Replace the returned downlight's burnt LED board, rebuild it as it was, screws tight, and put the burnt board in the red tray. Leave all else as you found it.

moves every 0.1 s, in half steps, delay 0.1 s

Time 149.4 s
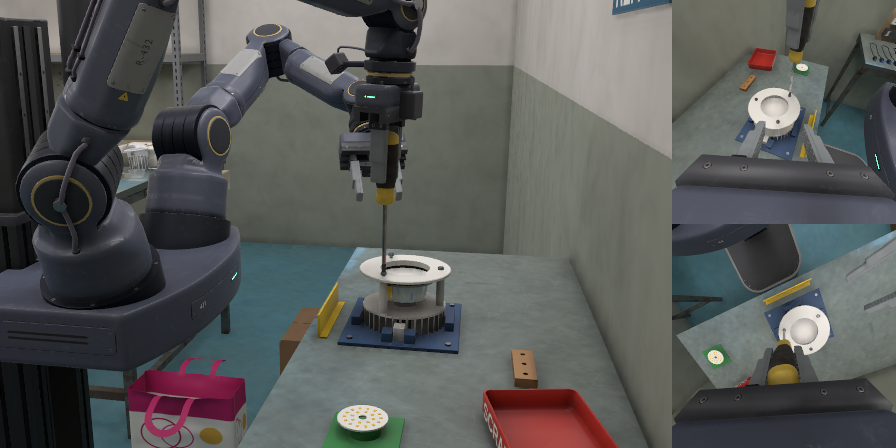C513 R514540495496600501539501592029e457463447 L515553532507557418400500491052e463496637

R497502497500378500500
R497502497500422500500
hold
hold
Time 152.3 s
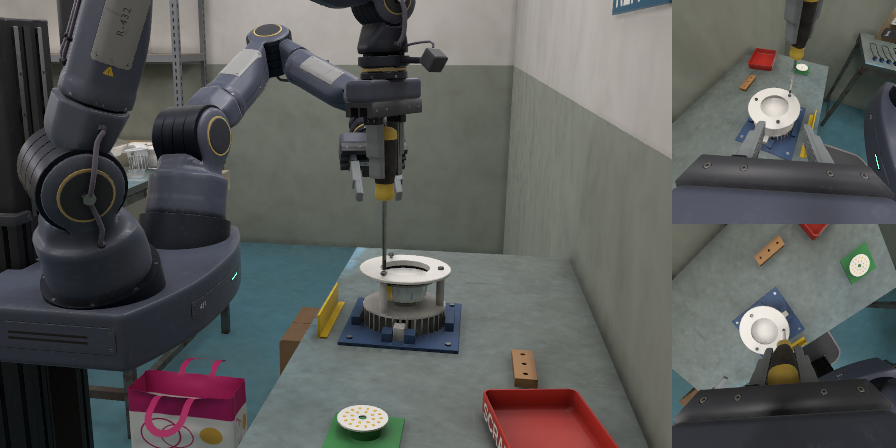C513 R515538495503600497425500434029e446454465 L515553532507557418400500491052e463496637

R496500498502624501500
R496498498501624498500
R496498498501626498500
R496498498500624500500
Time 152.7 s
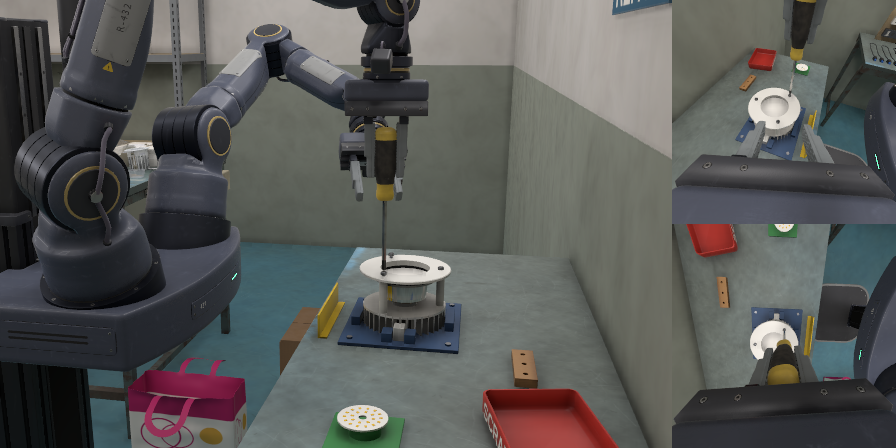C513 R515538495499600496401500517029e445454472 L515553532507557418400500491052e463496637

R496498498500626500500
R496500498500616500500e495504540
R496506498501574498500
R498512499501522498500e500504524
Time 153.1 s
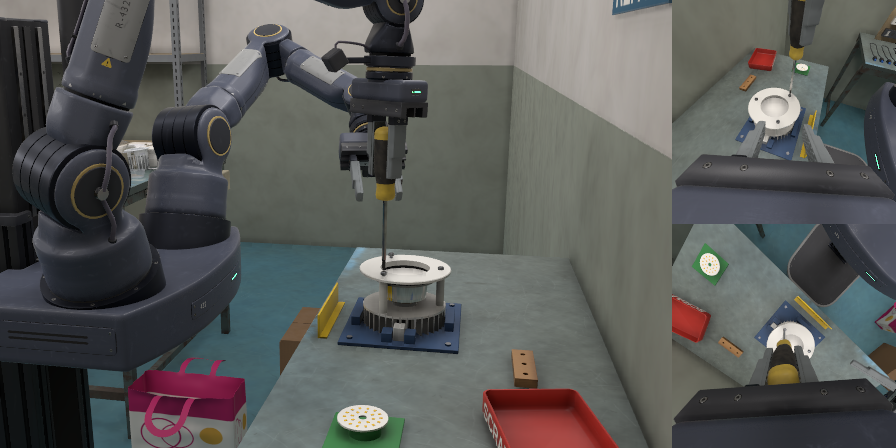C513 R514538495496600498450500587029e444455479 L515553532507557418400500491052e463497637

R498510499500456500500
R499504497498404499500
R497504497500380500500
R498504495500374500500
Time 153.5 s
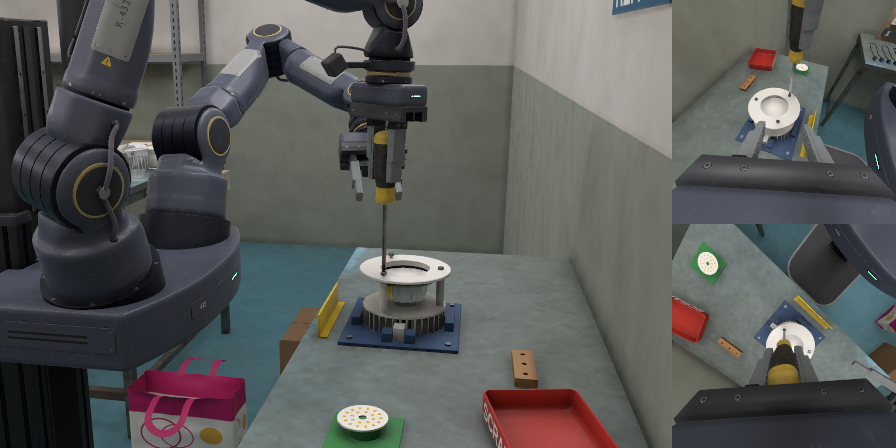C513 R514539495498600497426500567029e444455478 L515553532507557418400500491052e463497637

R500504496500374500500
R499504497498374499500
R499504497498370499500
R499504497498370499500
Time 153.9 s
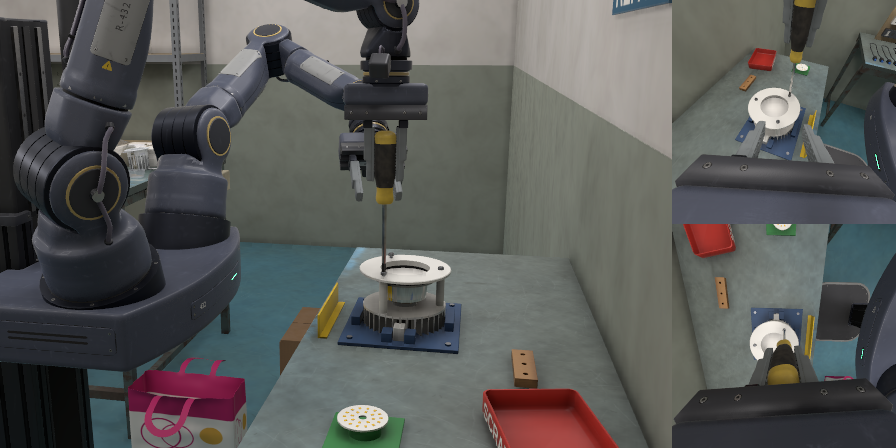C513 R515539495500600496400500496029e445454472 L515553532507557418400500491052e463497637

R499504497500374500500
R499504497498372499500
R499504497498372499500
R499504497498374499500
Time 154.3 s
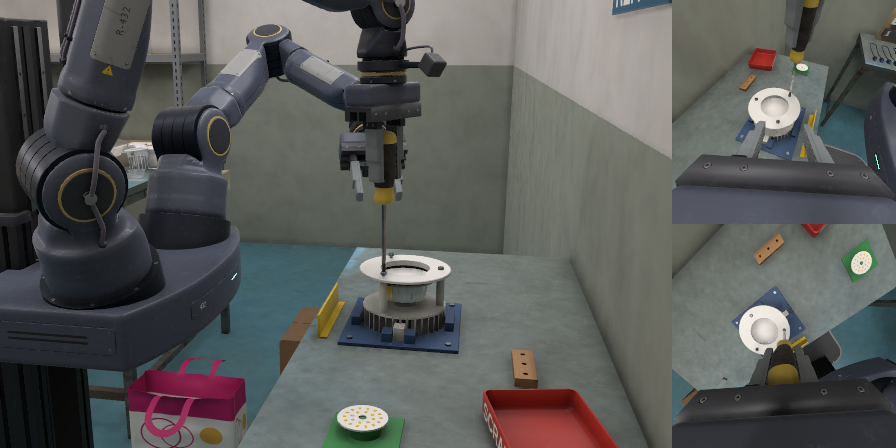C513 R515539495503600498442500419029e446455465 L515553532507557418400500491052e463497637

R499504497500372500500
R498504499498374499500
R498504499499370497500
R498504499499372497500
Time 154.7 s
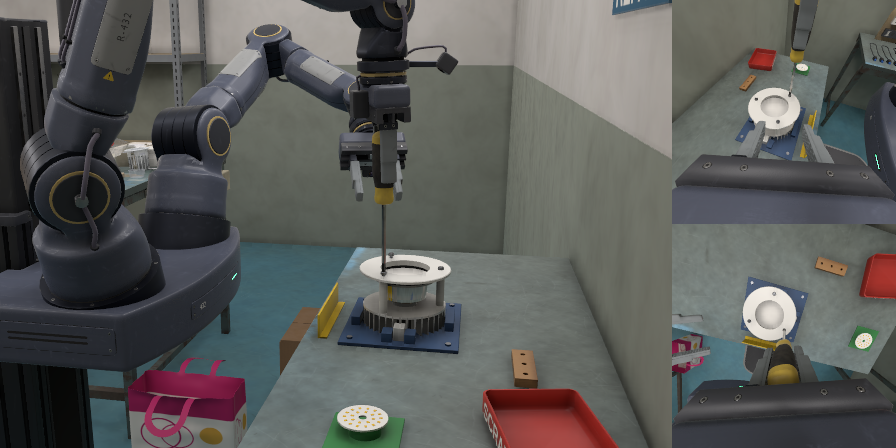C513 R515539495504600501526500404029e448456459 L515553532507557418400500491052e463497637

R498504499500374500500
R498502499500370500500
R496502498501374498500
R496502498501374498500
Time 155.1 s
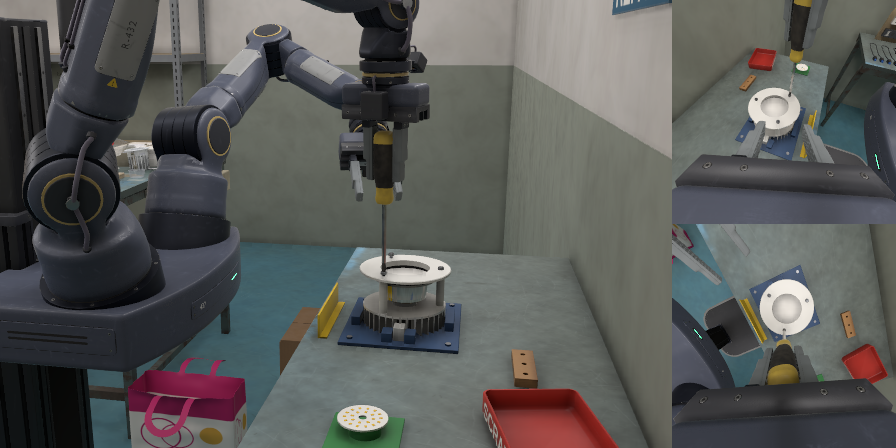C513 R515539496501600504592500461029e450458454 L515553532507557418400500491052e463497637

R496502498501374498500
R496502498500372500500
R496502498500372500500
R496502498500372500500
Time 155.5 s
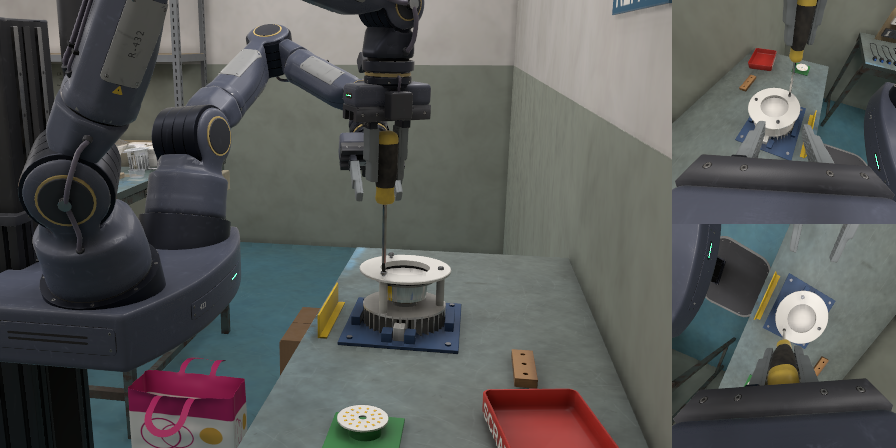C513 R514539495498600503588500548029e454461449 L515553532507557418400500491052e463497637

R497502497500372500500
R497504497500374500500
R497502497500372500500
R497502497500380500500
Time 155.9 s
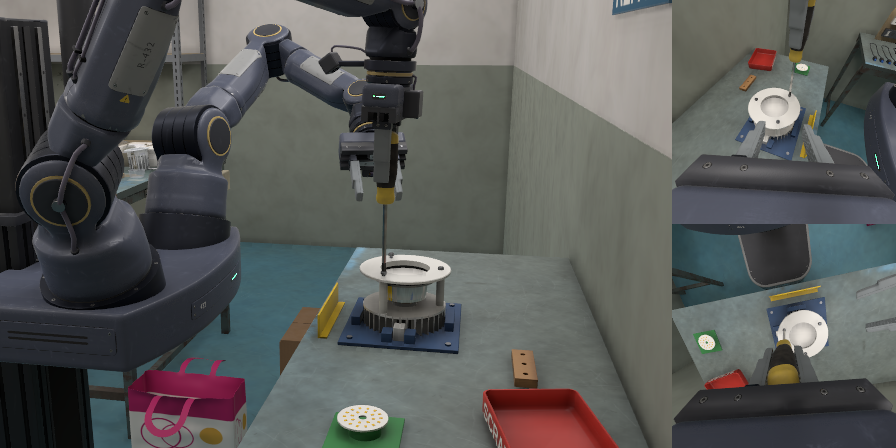C513 R514539495496600500518500598029e458464446 L515553532507557418400500491052e463497637

R497502497500422500500
hold
hold
hold
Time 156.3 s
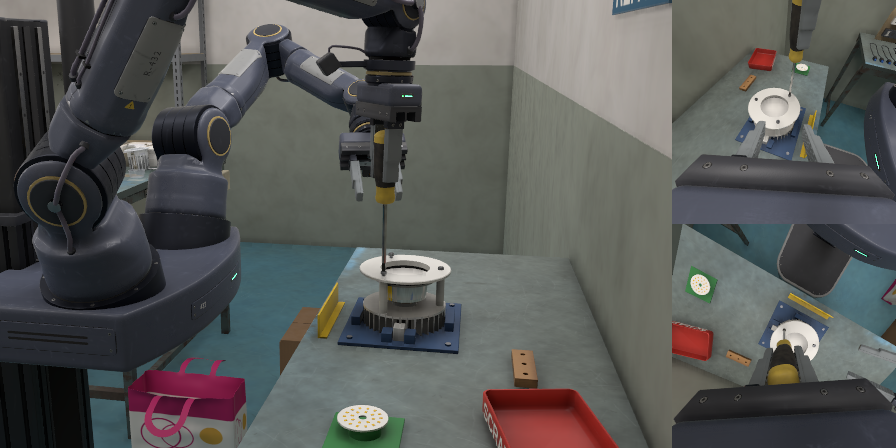C513 R514539495497600498462500593029e460466444 L515553532507557418400500491052e463497637

R499496497
R499488497500506500500
R499488497500548500500
R498492499501596498500
R497496501501622498500
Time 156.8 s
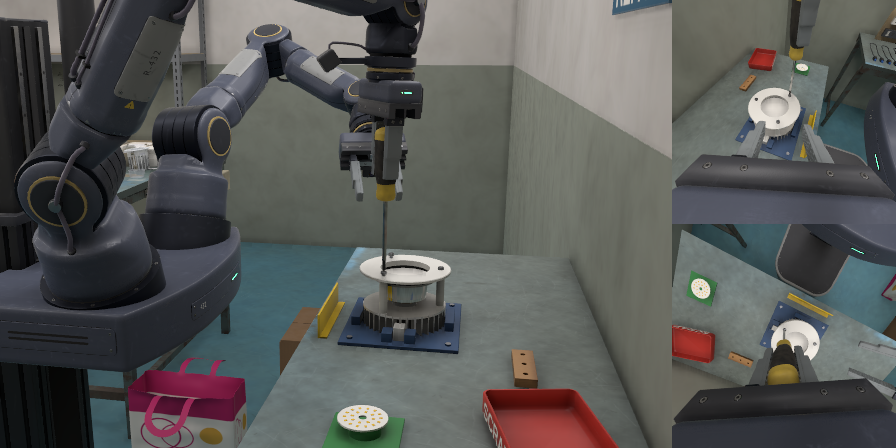C513 R514538495496600499484500599029e458465445 L515553532507557418400500491052e463497637

R497496501500624500500
R498498499502624501500
R498498499502624501500
R498498499501624498500
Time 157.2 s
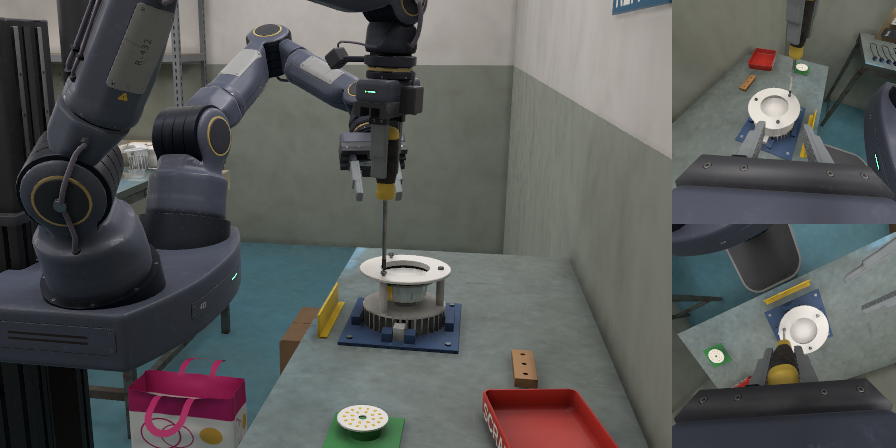C513 R515538495497600502558500581029e456462447 L515553532507557418400500491052e463497637

R498500499500626500500
R498498499500626500500
R498498499500624500500
R498498499500624500500
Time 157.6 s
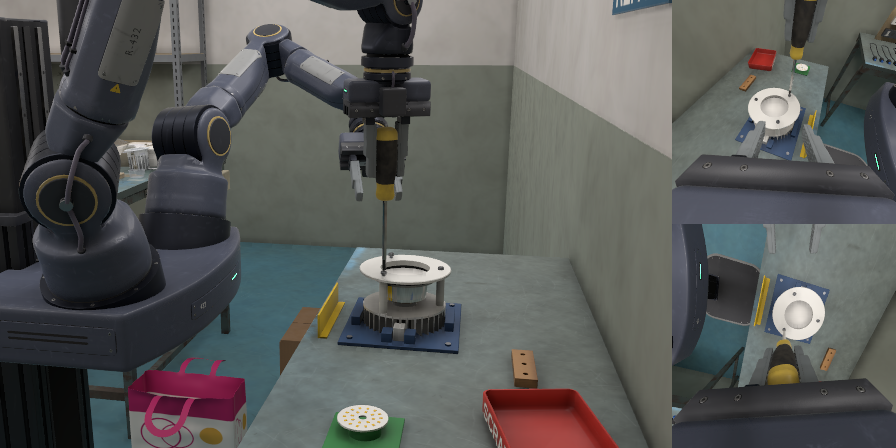C513 R515538495500600504600500495029e451458452 L515553532507557418400500491052e463497637

R499498497502628501500
R499498497500624500500
R499498497500624500500
R499498497501622498500
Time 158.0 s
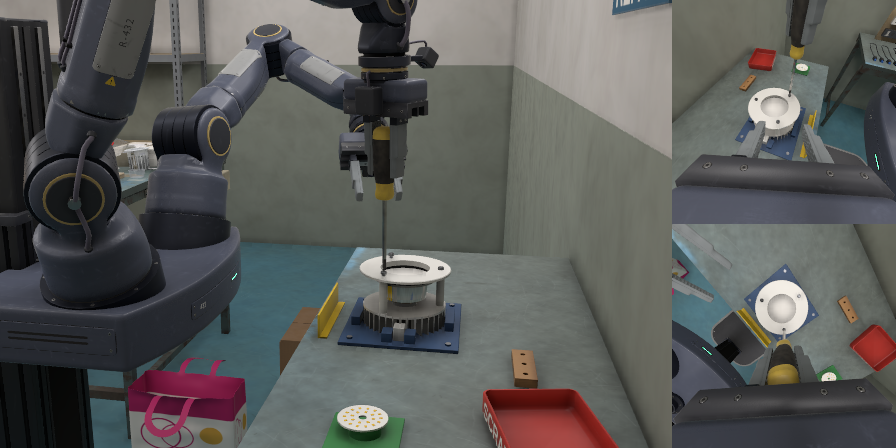C513 R515538495503600503566500425029e448457455 L515553532507557418400500491052e463497637

R497498497501624498500
R497500497502628501500
R496500498502626501500
R496498498500626500500
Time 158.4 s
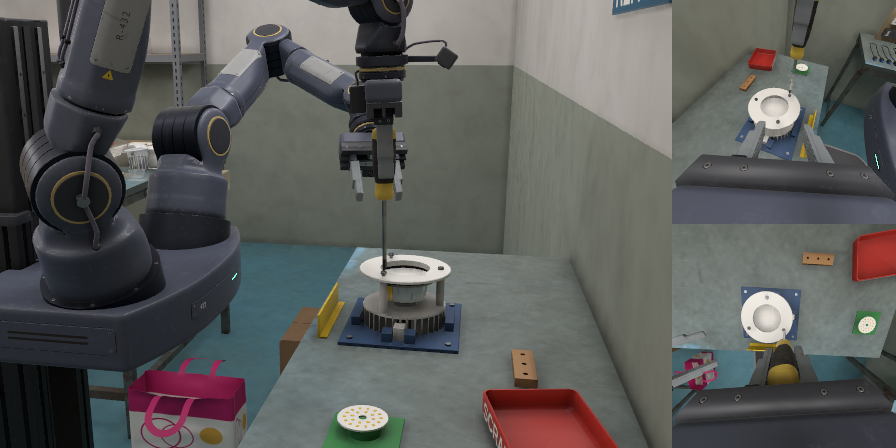C513 R515538495504600499472500404029e446455462 L515553532507557418400500491052e463497637

R496498498500624500500
R497498497501626498500
R497500497501628498500
R496498498500626500500
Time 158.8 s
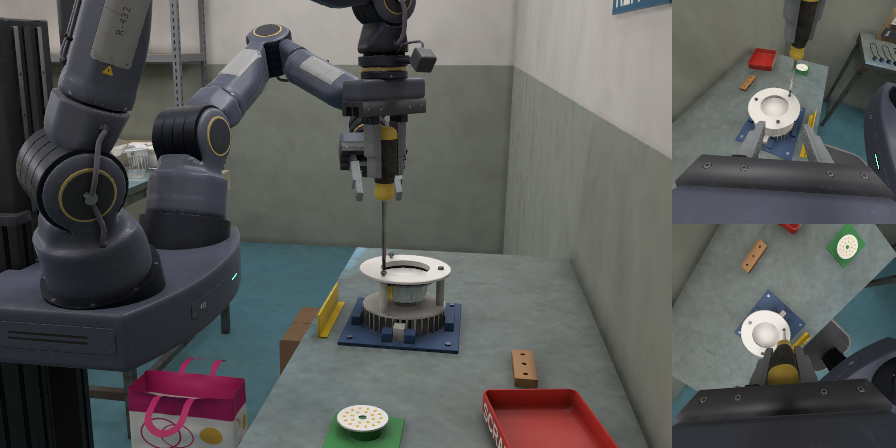C513 R515538495502600496413500451029e445454467 L515553532507557418400500491052e463497637

R496498498502626501500
R496498498500624500500
R496498498501626498500
R496498500501622498500
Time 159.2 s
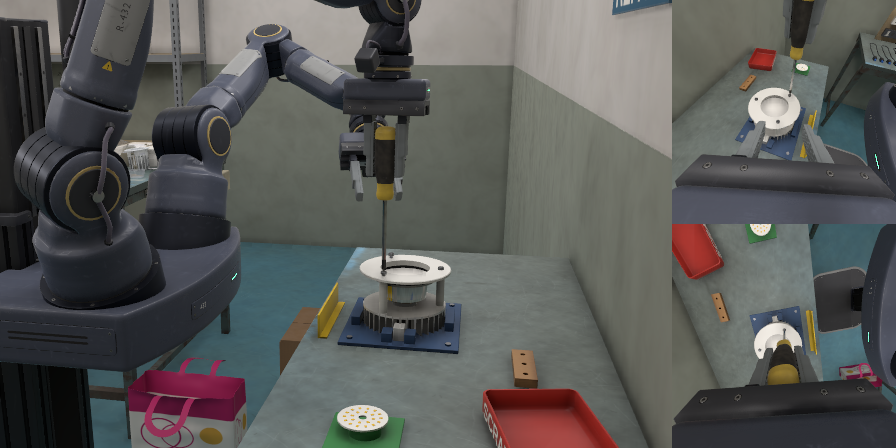C513 R515538495498600496408500539029e445454473 L515553532507557418400500491052e463497637

R496500500500618500500e495502540
R498506499500574500500e498504537
R498512499500520500500
R497510497500456500500
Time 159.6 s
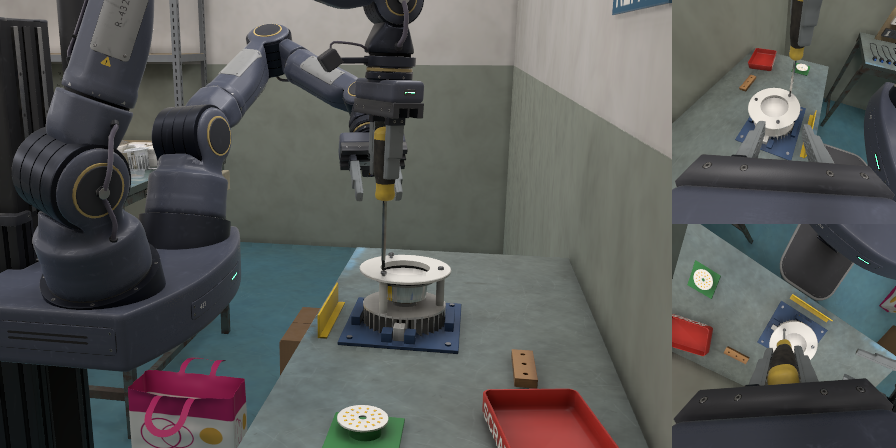C513 R514538495496600498460500592029e444455481 L515553532507557418400500491052e463496637

R498504495500404500500
R498504495500378500500
R499504497498374499500
R499504497498374499500
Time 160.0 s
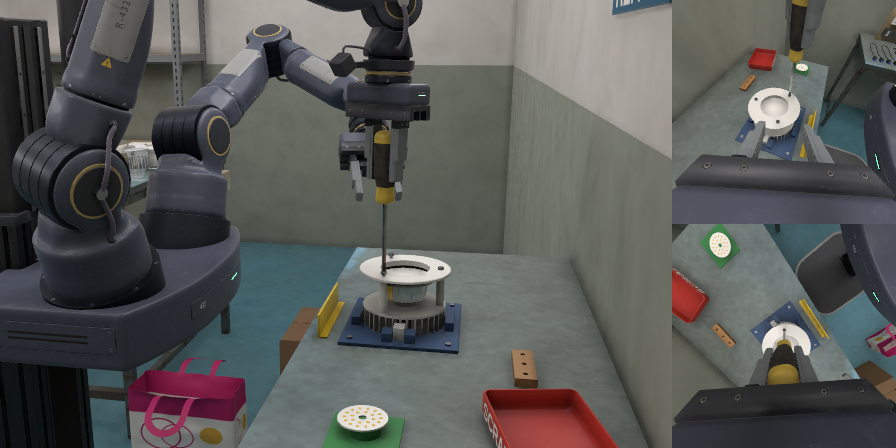C513 R514539495498600497419500558029e444454477 L515553532507557418400500491052e463496637

R499504497498374499500
R500504496500372500500
R500504496500370500500
R499504497498374499500
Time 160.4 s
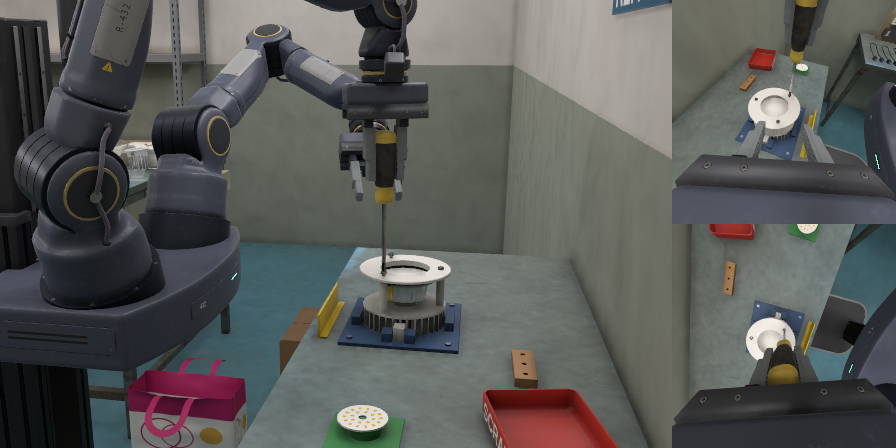C513 R515539495501600496404500473029e445454470 L515553532507557418400500491052e463497637

R498504499498372499500
R499504497498372499500
R499504497500374500500
R499504497500376500500
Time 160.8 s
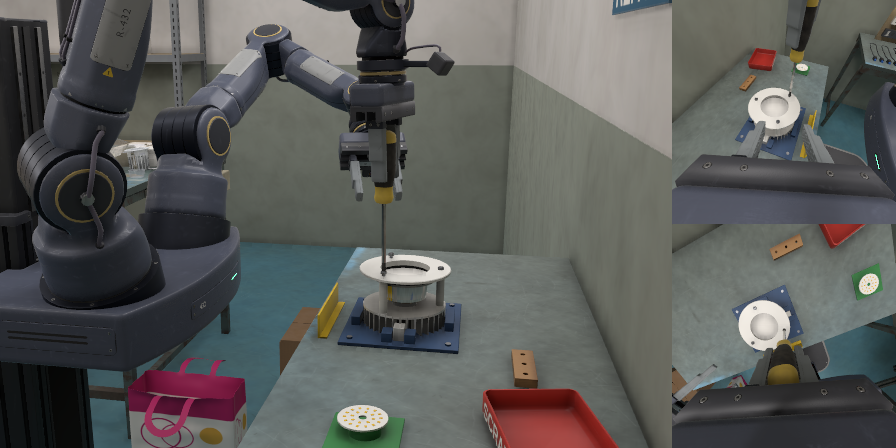C513 R515539495504600499462500408029e446455463 L515553532507557418400500491052e463497637

R498504499499372497500
R498504499499370497500
R498504499499370497500
R498504499500374500500
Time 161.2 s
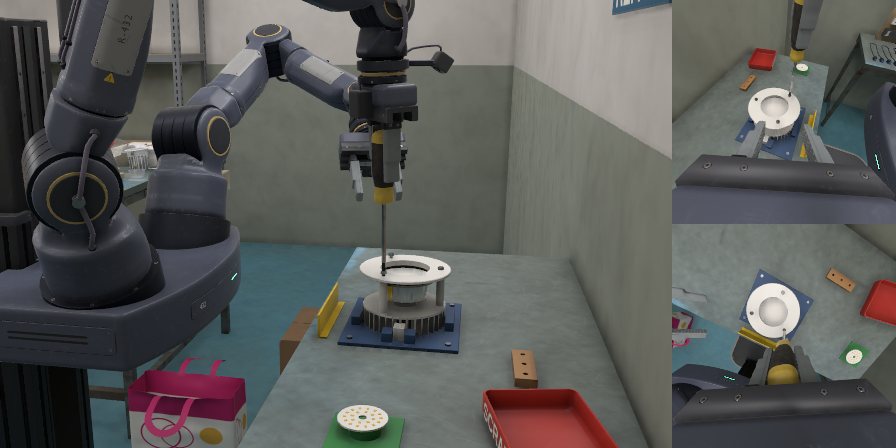C513 R515539495503600502548500412029e448456457 L515553532507557418400500491052e463497637

R498502499501374498500
R496504498501372498500
R496504498501370498500
R496504498499372497500
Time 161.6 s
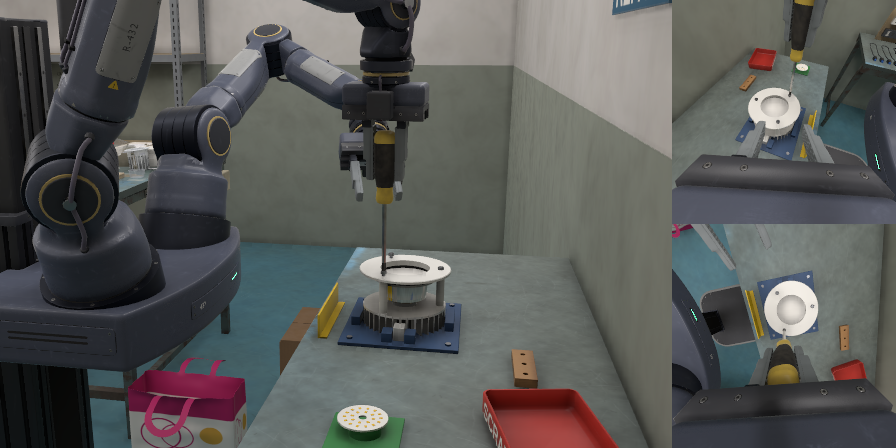C513 R515539495500600504600500494029e452459451 L515553532507557418400500491052e463497637

R496502498498374499500e517512488
R497502497500372500500
R497502497500370500500
R497502497500372500500
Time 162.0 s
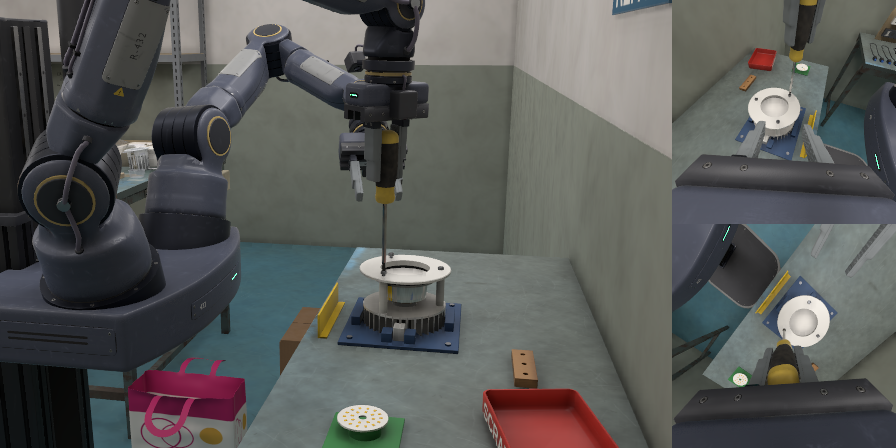C513 R514539495497600503575500566029e455461449 L515553532507557418400500491052e463497637

R497504497500370500500
R497502497500372500500e523522475
R497502497500380500500
R497502497500424500500
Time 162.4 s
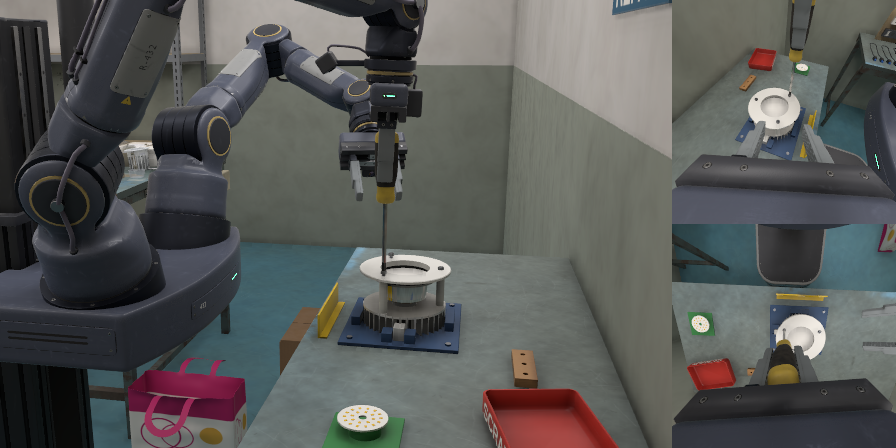C513 R514539495496600499485500599029e460466444 L515553532507557418400500491052e463497637

R499502497500466500500
hold
hold
R497496497
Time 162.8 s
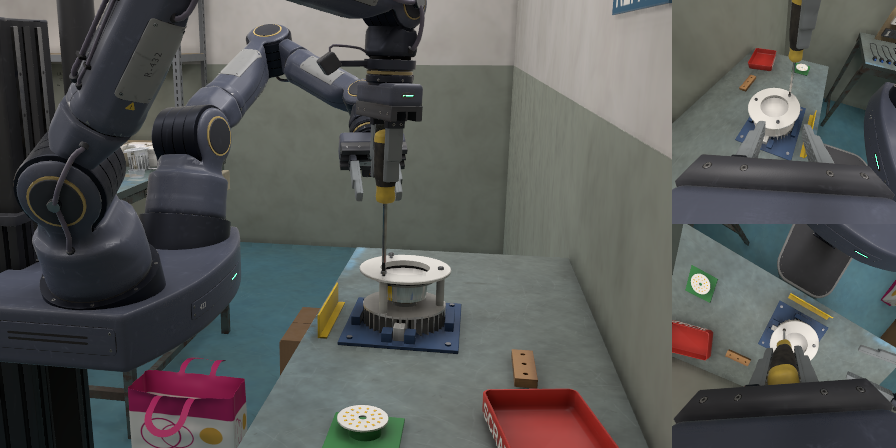C513 R514539495496600498462500592029e460466443 L515553532507557418400500491052e463497637

R497488497500508500500
R496488498500550500500
R497492501500596500500
R497498501501618498500
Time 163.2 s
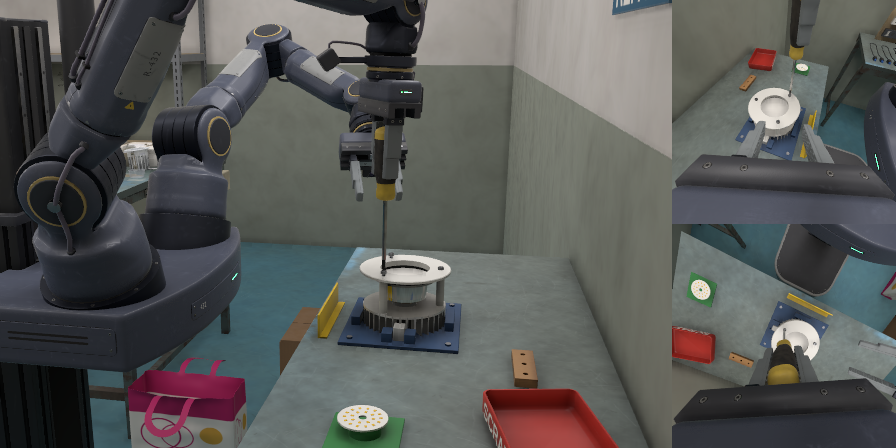C513 R514538495496600499475500597029e459466444 L515553532507557418400500491052e463497637

R500498500501624498500
R498498499500626500500
R498498499500626500500
R498498499500626500500
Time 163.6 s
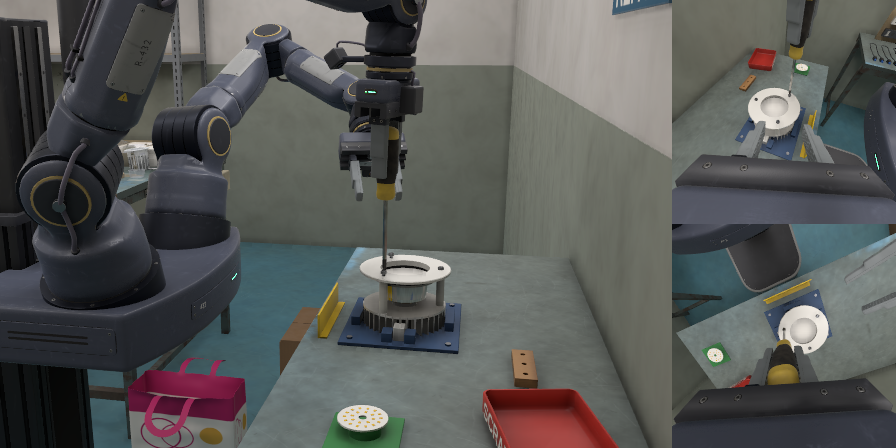C513 R514538495497600503567500575029e455461448 L515553532507557418400500491052e463497637

R498498499500624500500
R498498499503626499500
R498498499501626498500
R499498497500626500500
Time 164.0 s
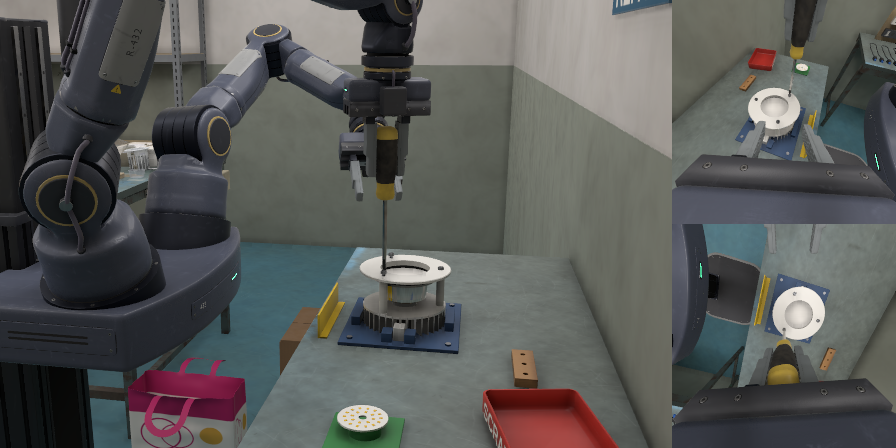C513 R515538495500600504600500506029e452459450 L515553532507557418400500491052e463497637

R499498497502622501500
R499498497502626501500
R499498497500624500500
R498498499500626500500
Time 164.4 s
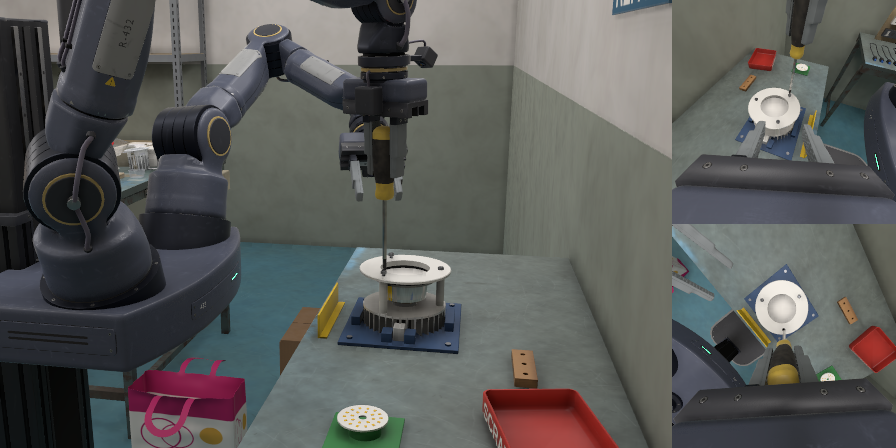C513 R515538495503600503567500426029e448457455 L515553532507557418400500491052e463497637

R499498497500624500500
R497500497500626500500
R497500497501624498500
R496498498501624498500
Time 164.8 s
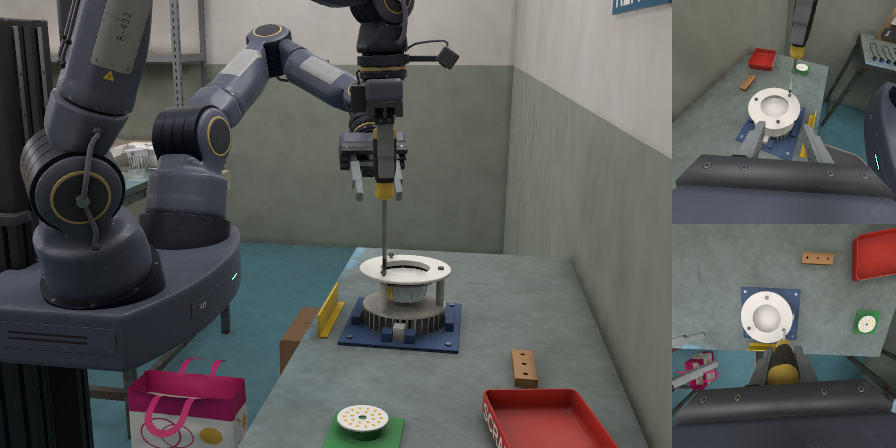C513 R515538495504600498473500404029e446455462 L515553532507557418400500491052e463497637

R496498498503626499500
R496498498502626501500
R497498497500628500500
R496498498500624500500
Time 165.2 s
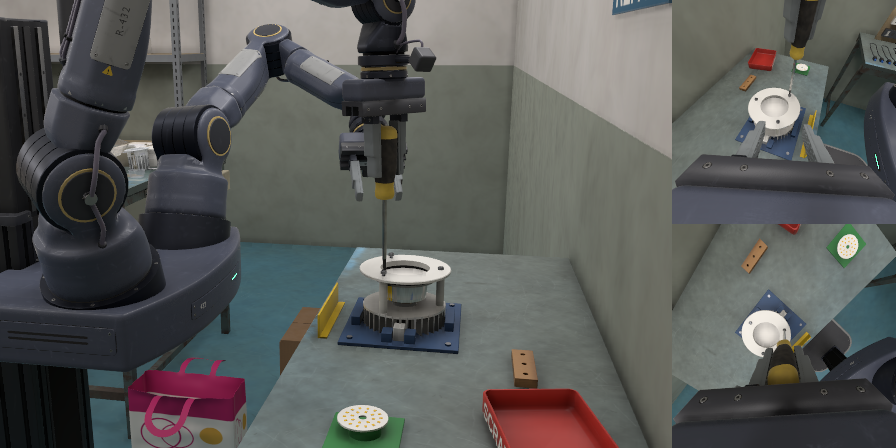C513 R515538495502600497412500452029e445454466 L515553532507557418400500491052e463497637

R496498498501626498500
R496500498501626498500
R496498498500628500500
R496498500500624500500
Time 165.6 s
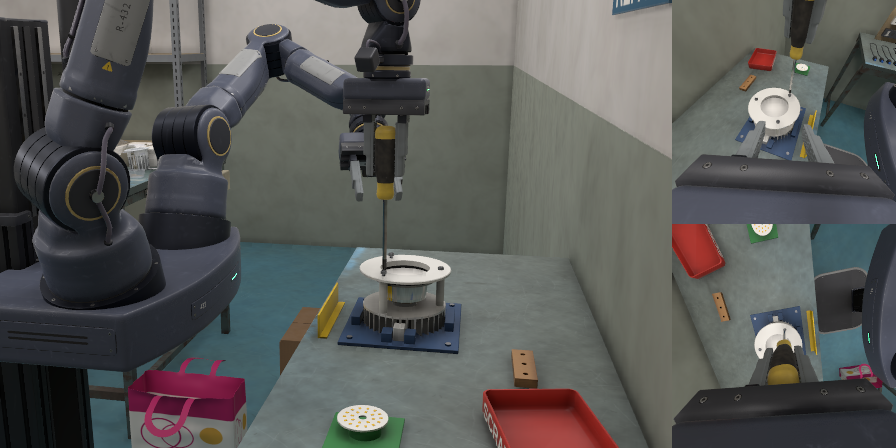C513 R515538495499600496408501538029e445454473 L515553532507557418400500491052e463497637

R496500500500616500500e494502541
R496506498500574500500e495504540
R498512499500524500500
R499510497500456500500
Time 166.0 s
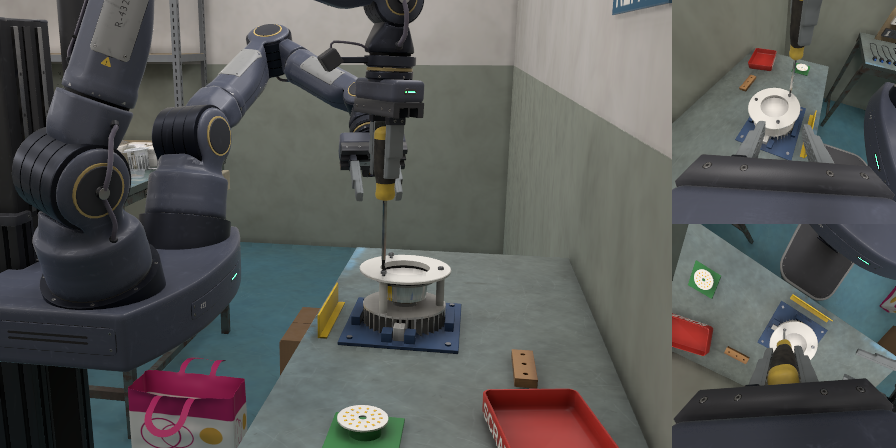C513 R514538495496600498460500591029e444455481 L515553532507557418400500491052e463497637

R498504495500406500500
R498504495500380500500
R498504495500372500500
R499504497498374499500
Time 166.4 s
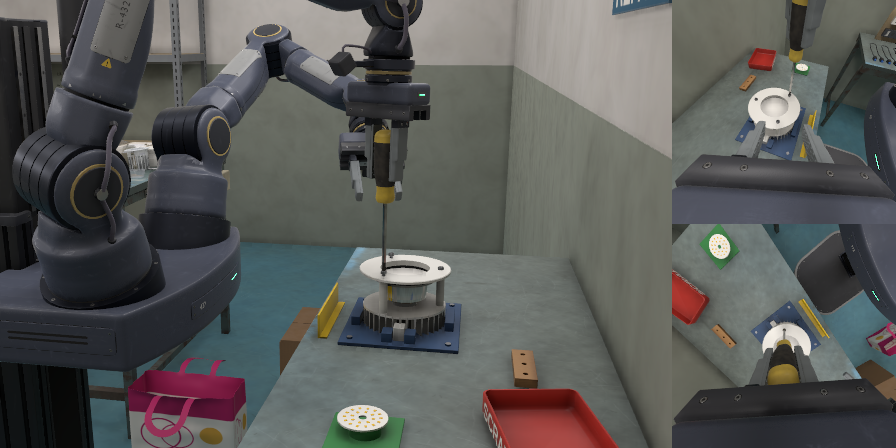C513 R515539495498600497420500559029e444455477 L515553532507557418400500491052e463497637

R499504497498376499500
R499504497498372499500
R499504497500374500500
R499504497500376500500
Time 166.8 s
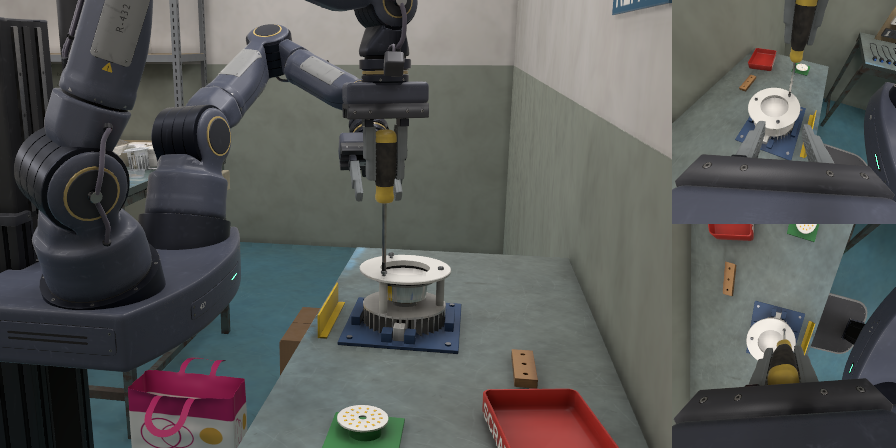C513 R515539495501600496403500474029e445454470 L515553532507557418400500491052e463497637

R499504497498372499500
R499504497498374499500
R499504497498374499500
R498504499498372499500
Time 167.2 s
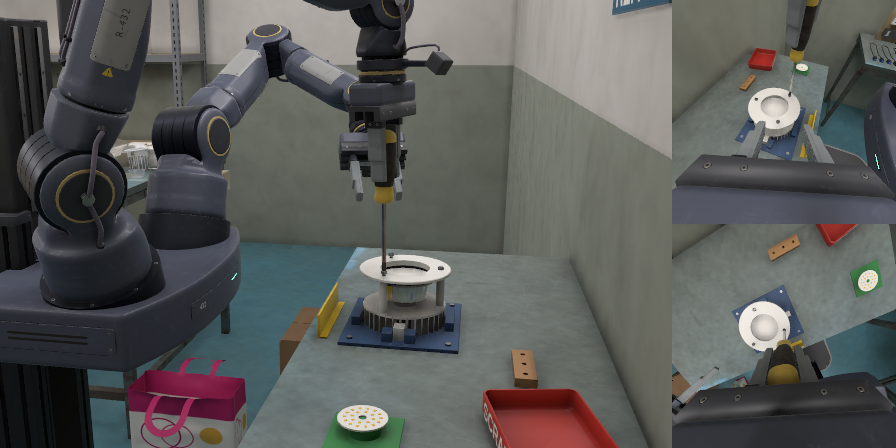C513 R515539495504600499458500409029e446455463 L515553532507557418400500491052e463497637

R498504499498374499500
R498504499498374499500
R499504497500372500500
R497504497500374500500
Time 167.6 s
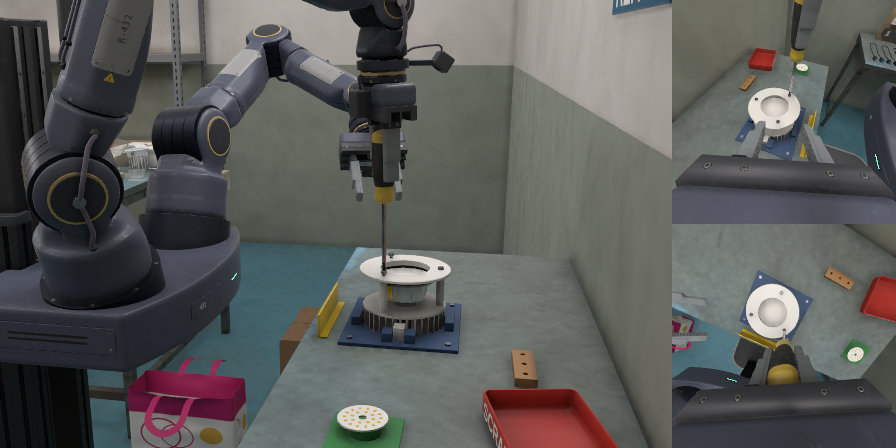C513 R515539495503600502554500416029e449457456 L515553532507557418400500491052e463497637

R496504498501384498500
R496504498499422497500
hold
R499504497500492500500
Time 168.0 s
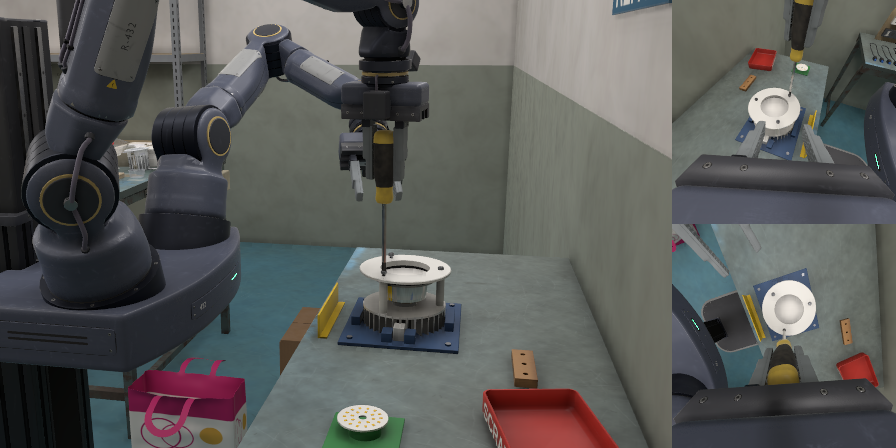C513 R515539495501600504594500465029e450458453 L515553532507557418400500491052e463497637

hold
hold
R498494499
R498484499498506499500
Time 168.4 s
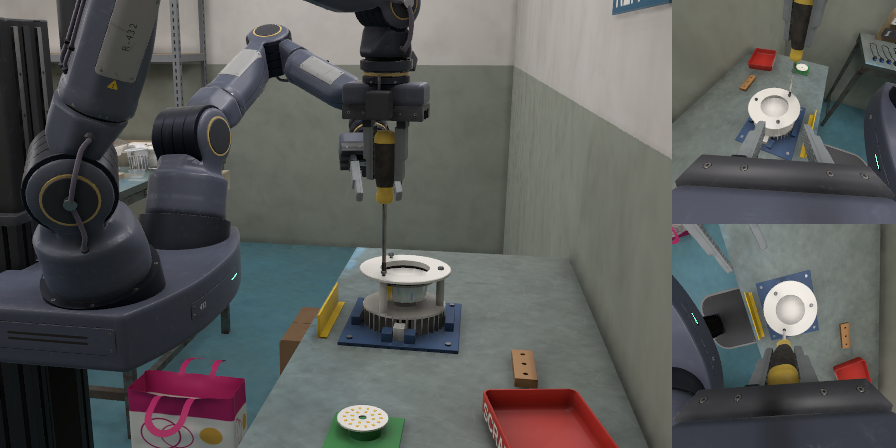C513 R515539495501600504595501467029e450458452 L515553532507557418400500491052e463497637

R502480501499548497500
R508484502501592498500
R518490504501618498500
R525494507502624501500
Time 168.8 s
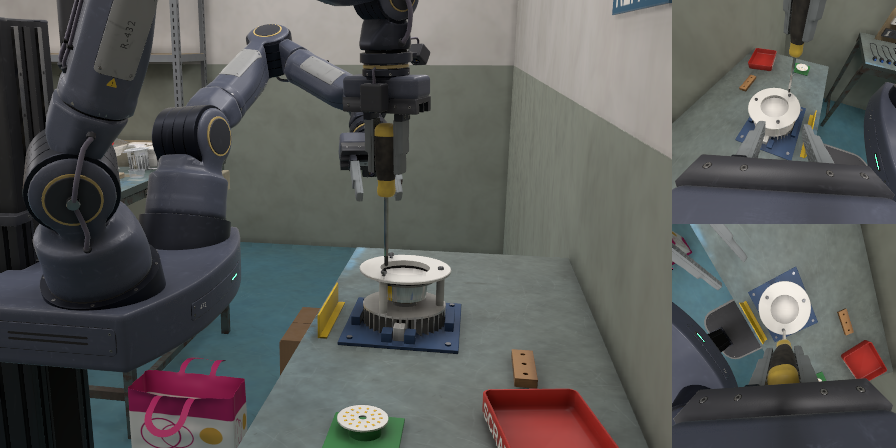C513 R516536496503600503573500431029e449457456 L515553532507557418400500491052e463497637

R533498511502624501500
R537498510500620500500e520504553
R541498512500622500500
R540498514501622498500
